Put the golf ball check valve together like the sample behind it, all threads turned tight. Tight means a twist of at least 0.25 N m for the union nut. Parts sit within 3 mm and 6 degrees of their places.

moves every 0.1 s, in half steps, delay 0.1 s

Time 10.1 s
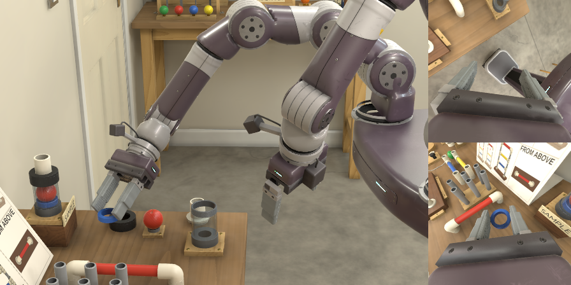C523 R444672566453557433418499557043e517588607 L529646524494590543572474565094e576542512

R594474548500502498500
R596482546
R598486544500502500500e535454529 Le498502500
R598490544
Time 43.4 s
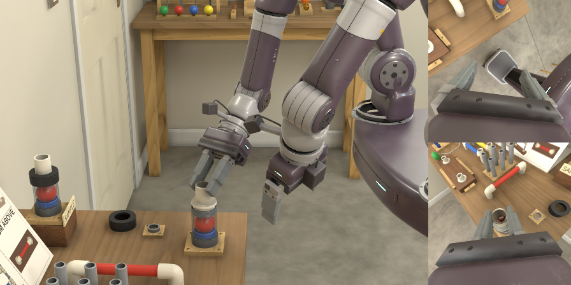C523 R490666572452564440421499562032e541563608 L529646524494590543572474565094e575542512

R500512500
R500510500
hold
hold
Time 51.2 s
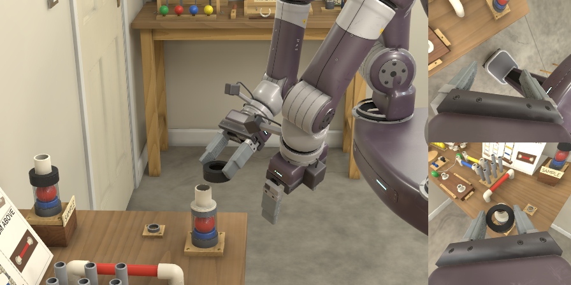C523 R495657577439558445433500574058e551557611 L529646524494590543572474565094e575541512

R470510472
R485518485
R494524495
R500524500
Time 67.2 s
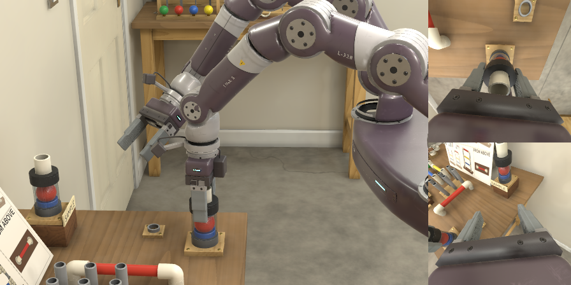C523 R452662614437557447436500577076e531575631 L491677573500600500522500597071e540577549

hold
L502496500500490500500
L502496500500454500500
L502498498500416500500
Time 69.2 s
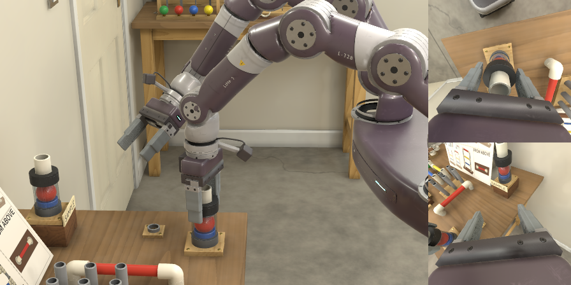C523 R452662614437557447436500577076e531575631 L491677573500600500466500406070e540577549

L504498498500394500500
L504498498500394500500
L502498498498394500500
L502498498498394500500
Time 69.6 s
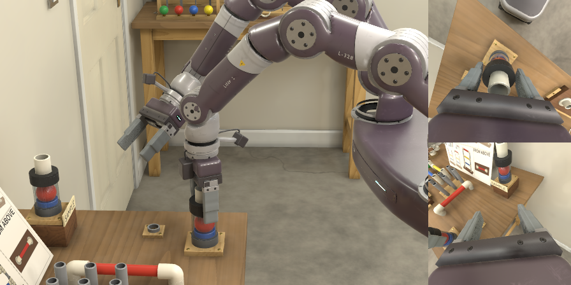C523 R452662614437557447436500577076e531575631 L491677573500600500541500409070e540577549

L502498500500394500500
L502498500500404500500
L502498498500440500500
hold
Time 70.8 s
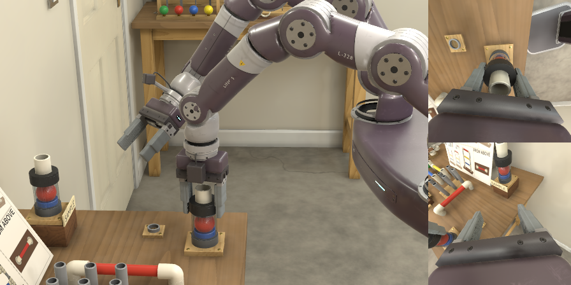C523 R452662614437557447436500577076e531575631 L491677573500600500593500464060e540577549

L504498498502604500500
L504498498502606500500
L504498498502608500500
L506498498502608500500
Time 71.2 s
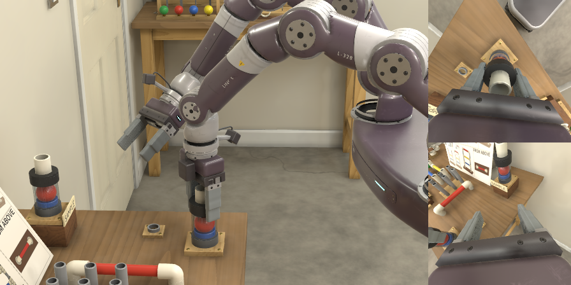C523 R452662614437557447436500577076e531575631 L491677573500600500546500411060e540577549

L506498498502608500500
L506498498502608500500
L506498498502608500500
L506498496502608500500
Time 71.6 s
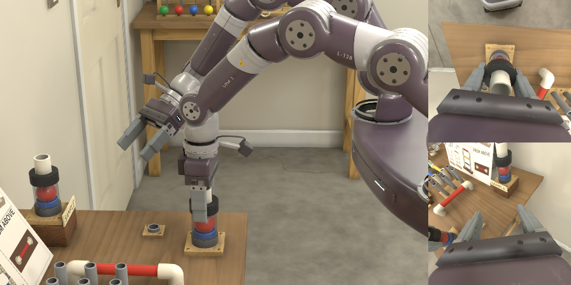C523 R452662614437557447436500577076e531575631 L491677573500600499470499405060e540577549

L506498496502608500500
L506498496502608498500
L506498496502608498500
L506498496502608498500
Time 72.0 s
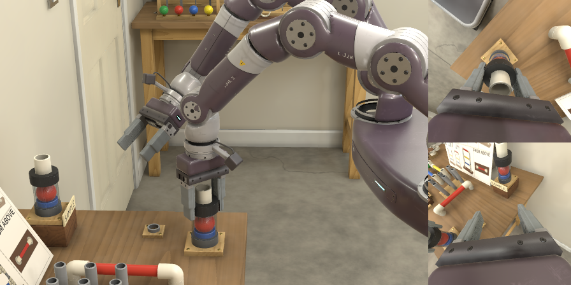C523 R452662614437557447436500577076e531575631 L491677573499600499412499453060e540577549

L506498496502608498500
L503498494502608498500
L503498494502608498500
L503498494500608498500
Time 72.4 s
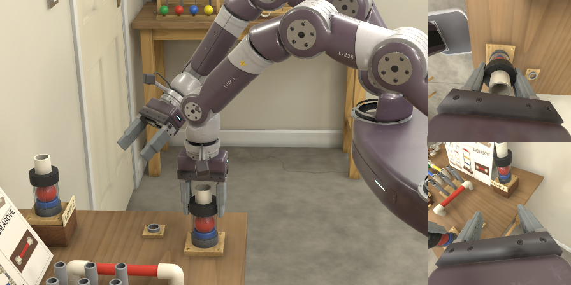C523 R452662614437557447436500577076e531575631 L491677573499600500404499528060e540577549

L503498494500608498500
L502498494500608498500
L502498494500608498500
L502498496500606500500
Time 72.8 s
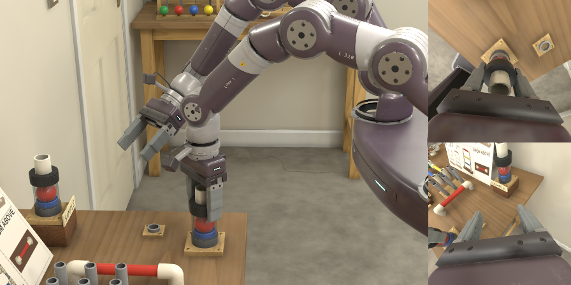C523 R452662614437557447436500577076e531575631 L491677573500600500451499587060e540577549

L502500496500606500500
L502500496500598500500
L502498496500562500500
hold
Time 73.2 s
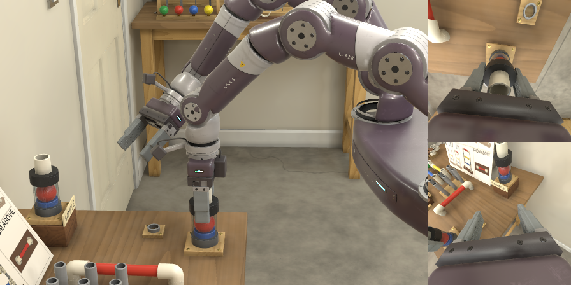C523 R452662614437557447436500577076e531575631 L491677573500600500519500598060e540577549

hold
L502498496500500500511
hold
hold
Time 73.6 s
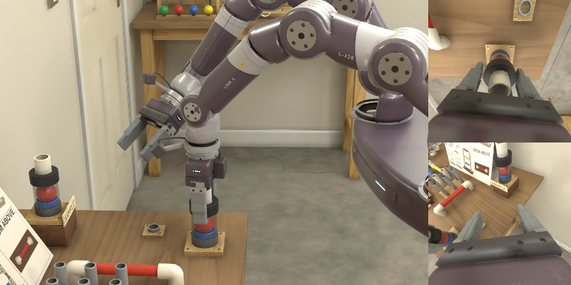C523 R452662614437557447436500577076e531575631 L491677573500600500523500597071e540577549

L502498500500472500500
L502498500500428500500
L502498500500398500500
L502498498498390500500
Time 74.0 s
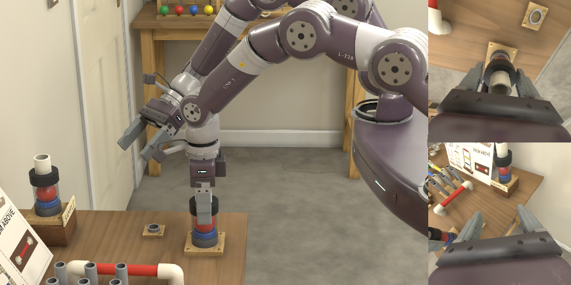C523 R452662614437557447436500577076e531575631 L491677573500600500490500600071e540577549

L502498498498390500500
L502498498500390500500
L502498498500388500500
L502498498498388500500
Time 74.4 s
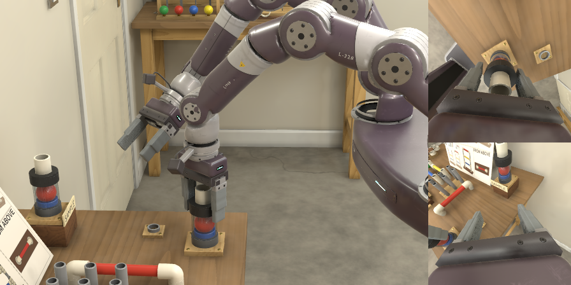C523 R452662614437557447436500577076e531575631 L491677573500600500422500562071e540577549

L502498500498388500500
L502498500500388500500
L504500498500388500500
L504500498498390500500
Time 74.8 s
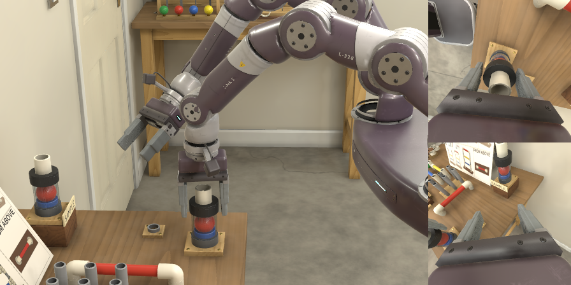C523 R452662614437557447436500577076e531575631 L491677573500600500401500486071e540577549

L502498498498390500500
L502498498500388500500
L502498498500388500500
L502498498500388500500
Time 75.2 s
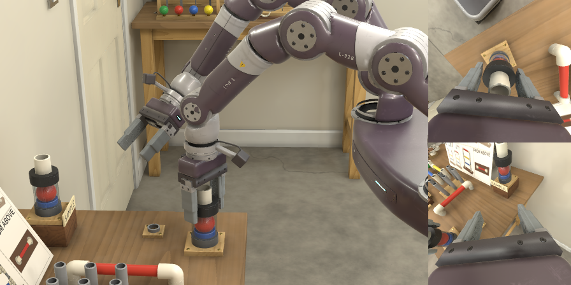C523 R452662614437557447436500577076e531575631 L491677573500600500442500419071e540577549

L502498500500390500500
L504498500500390500500
L504498498500388500500
L502498498498388500500
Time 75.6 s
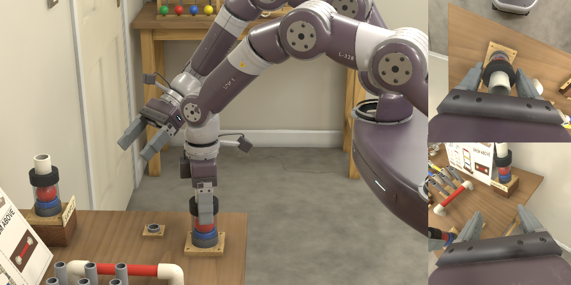C523 R452662614437557447436500577076e531575631 L491677573500600500518500402071e540577549

L502498498498388500500
L502498500500390500500
L502498498500390500500
L502498498500388500500
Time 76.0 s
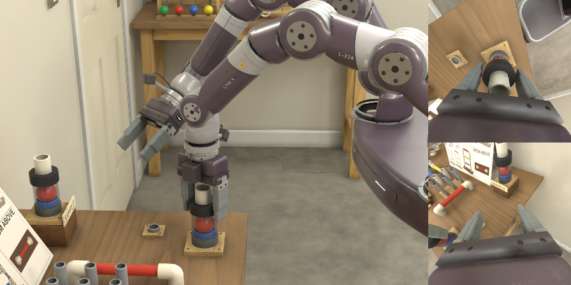C523 R452662614437557447436500577076e531575631 L491677573500600500584500445071e540577549

L502498498500416500500
L502498498500460500500
hold
L502498500500500502484
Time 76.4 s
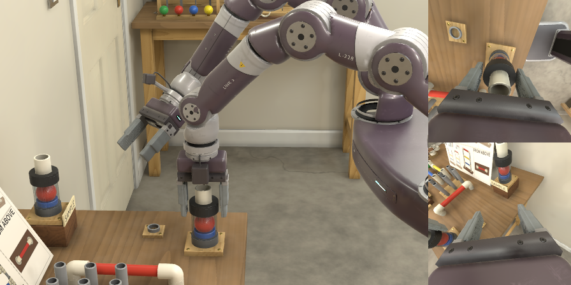C523 R452662614437557447436500577076e531575631 L491677573500600500600500491071e540578549

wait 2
L504498498
hold
L504498498500530500500
L504498498500574500500
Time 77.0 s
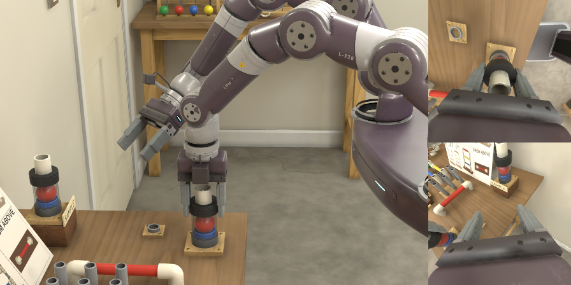C523 R452662614437557447436500577076e531575631 L491677573500600500600500491059e540577549

L504498498500602500500
L504498498500612500500
L504498498502614500500
L504498498502616500500
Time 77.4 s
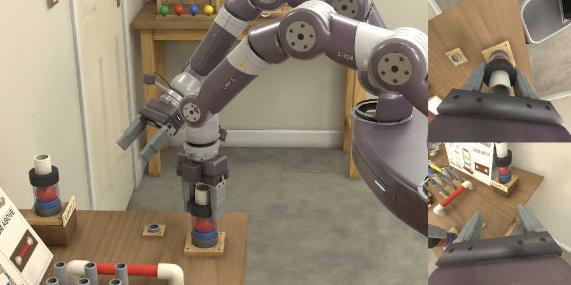C523 R452662614437557447436500577076e531575631 L491677573500600500574500433059e540577549

L504498498502614500500
L506498498502614500500
L506498498502614500500
L506498498502614500500
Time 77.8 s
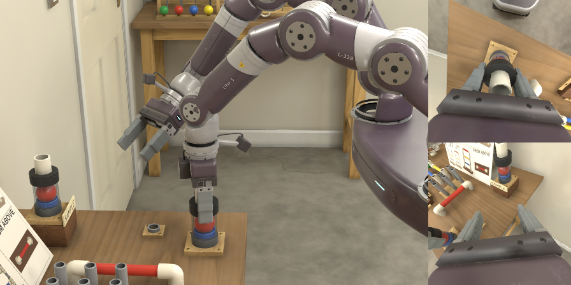C523 R452662614437557447436500577076e531575631 L491677573500600500501500400059e540578549

L506498496502614500500
L506498496502614500500
L506498496502614498500
L506498496502614498500
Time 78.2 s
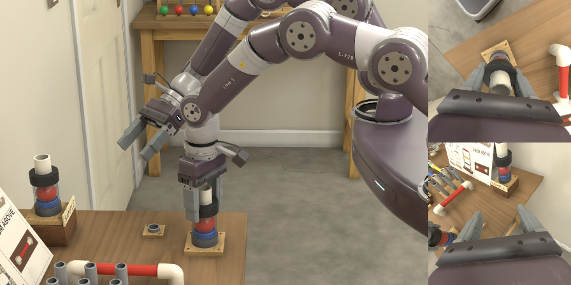C523 R452662614437557447436500577076e531575631 L491677573499600500428499431059e540577549

L504498496502614498500
L504500496502614498500
L504500496502616500500
L504500496502614500500
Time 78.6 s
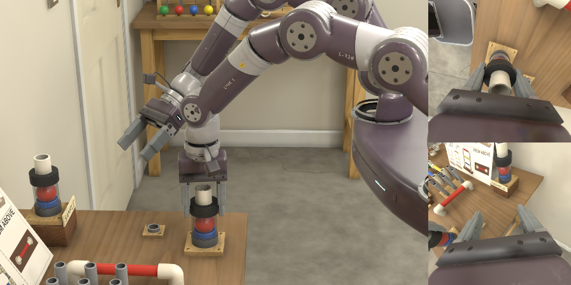C523 R452662614437557447436500577076e531575631 L491678573499600500400499506059e540578549

L504500496500614500500
L504500496500614500500
L504500496500604500500
L502500496500588500500
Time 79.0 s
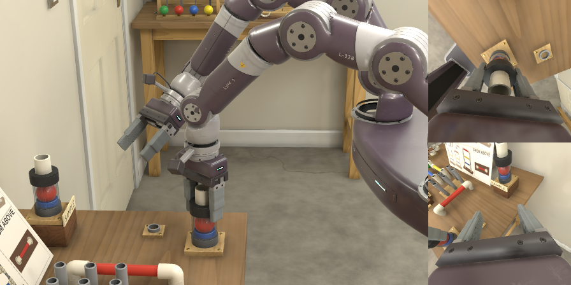C523 R452662614437557447436500577076e531575631 L491678573500600500437500577059e540578549

L504500496500578500500
L504498496500578500500
L500498496500562500500
hold
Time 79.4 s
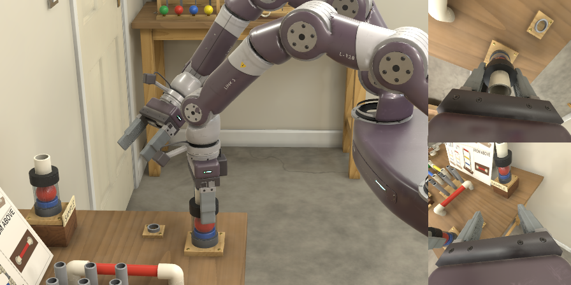C523 R452662614437557447436500577076e531575631 L491678573500600500488500599060e540578549

hold
L504498496500508500500
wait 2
L502498498500500500500
hold
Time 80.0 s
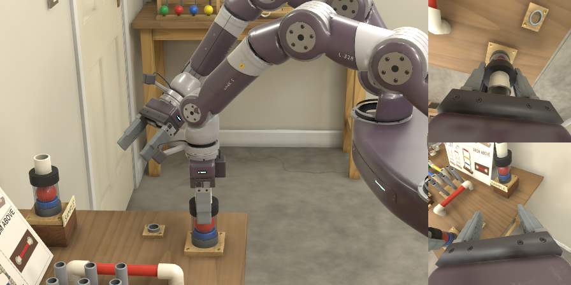C523 R452662614437557447436500577076e531575631 L491678573500600500499500600060e540578549

hold
hold
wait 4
L502498498500500500521
hold
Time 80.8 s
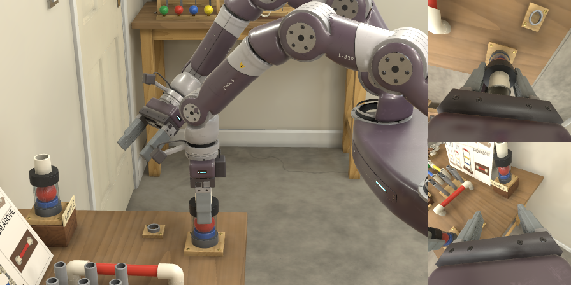C523 R452662614437557447436500577076e531575631 L491678573500600500499500600060e540578549

hold
hold
hold
L504476498500506500500
L506444498
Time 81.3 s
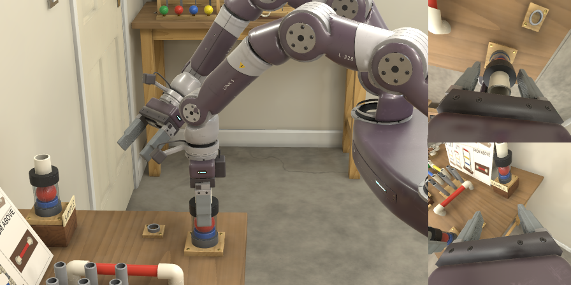C523 R452662614437557447436500577076e531575631 L491678573500600500499500600081e540578549

L506424498501504512500
L508424497502502524500
L508430497501500534500
L510434499501500538500
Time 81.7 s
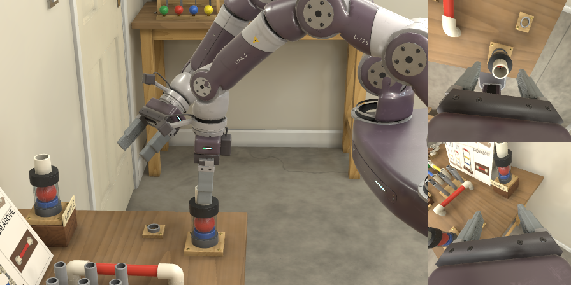C523 R452662614437557447436500577076e531575631 L492663573488599501502500600081e547568547

L512438497499500538500
L516442497499500538500
L522446498501500536500
L526450498501500534500
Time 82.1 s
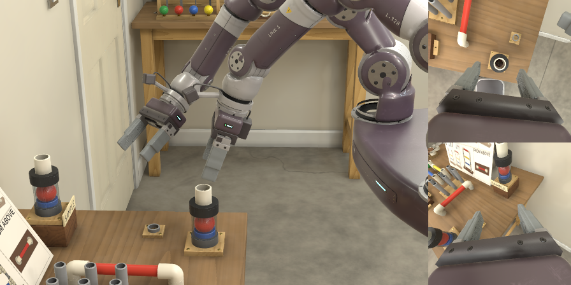C523 R452662614437557447436500577076e530575631 L494650572461592501502500600081e561556544

L524460498500500528500
L520470498500500520500
L512484499501498512500
hold
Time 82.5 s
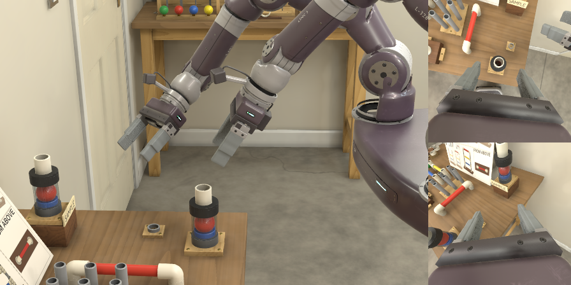C523 R452662614437557447436500577076e530575631 L499643572445583501502500600081e573552540

hold
L502498498
hold
hold
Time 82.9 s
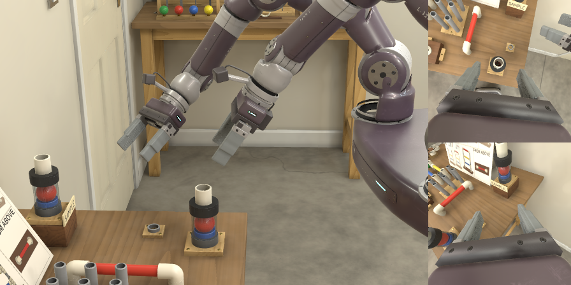C523 R452662614437557447436500577076e530575631 L499643572444583501501499600081e574552539

hold
L504496496
hold
L504498498
hold
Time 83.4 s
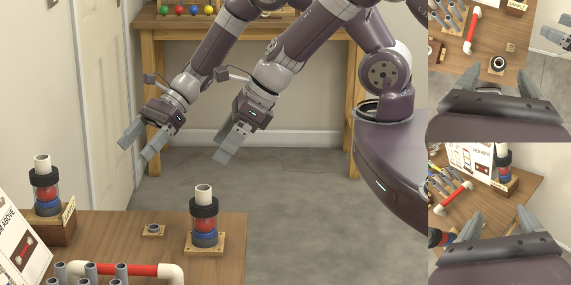C523 R452662614437557447436500577076e530575631 L499642572444583501502500600081e574551539

hold
hold
hold
hold
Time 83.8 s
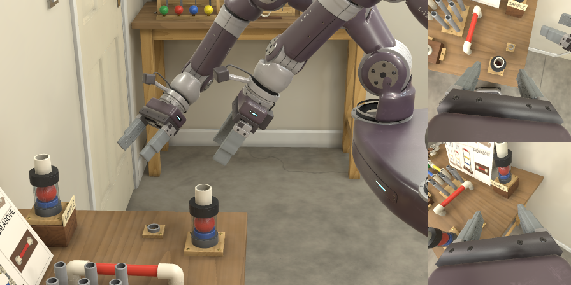C523 R452662614437557447436500577076e530575631 L499643572444583501501500600081e574552539

hold
hold
hold
hold
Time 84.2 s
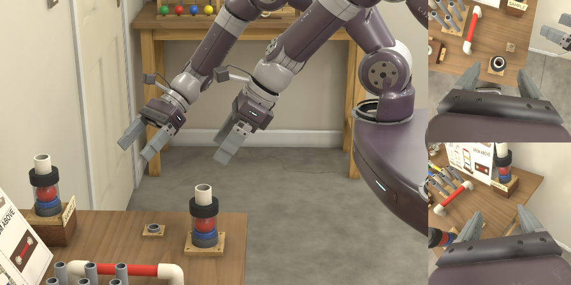C523 R452662614437557447436500577076e530575631 L499643572444583501501500600081e574552539

done
